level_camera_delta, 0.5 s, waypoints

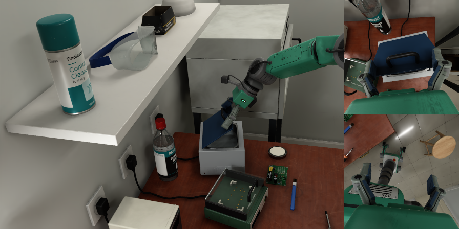R 650 504 1050, 0 100 0, 87 0 49, 116. L 106 692 1083, -62 79 7, 11 0 99, 116. Base. Camera 1666, -6 52 85, 99 11 0

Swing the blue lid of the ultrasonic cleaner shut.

R500500500500500500500 L523570498498500484500 B500500500
